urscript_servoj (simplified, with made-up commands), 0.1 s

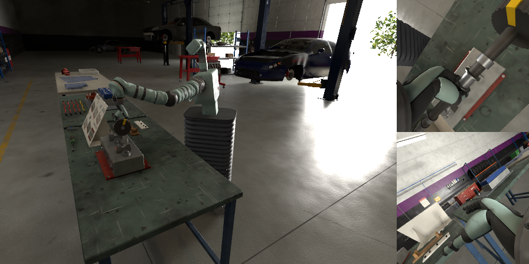R joints -6 73 -23 111 23 35 98, 403 -273 149, 21 98 -6, 98 -20 9, 81, tips 13 -10 103, 18 89 104, 3 90 105. L joints 28 82 15 52 117 -140 -121, 377 738 251, 49 39 -78, 61 49 63, 0, tips 11 -38 100, 18 -42 103, 2 -42 103. Torso joints 229. Base. Camera -255 1703 666, 18 -91 -38, -98 -20 2
right: servoj([-0.1133, 1.2744, -0.4092, 1.9397, 0.4018, 0.6184, 1.7023])
right: rq_move(0)
right: set_thumb([0.013, -0.010, 0.103])
right: set_index([0.018, 0.089, 0.104])
right: set_middle([0.003, 0.090, 0.105])
left: servoj([0.4953, 1.4264, 0.2540, 0.9139, 2.0361, -2.4483, -2.1146])
left: rq_move(255)
left: set_thumb([0.011, -0.038, 0.100])
left: set_index([0.018, -0.042, 0.103])
left: set_middle([0.002, -0.042, 0.103])
set_torso([0.229])
set_base([0.000, 0.000, 0.0000])

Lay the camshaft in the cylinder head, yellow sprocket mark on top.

right: servoj([-0.1163, 1.2743, -0.4111, 1.9342, 0.3968, 0.6291, 1.7006])
left: servoj([0.5146, 1.4234, 0.2464, 0.8964, 2.0245, -2.4501, -2.1298])
left: set_thumb([0.018, -0.064, 0.085])
left: set_index([0.015, -0.019, 0.089])
left: set_middle([0.005, -0.034, 0.097])
set_torso([0.230])
set_base([0.000, 0.000, -0.0004])
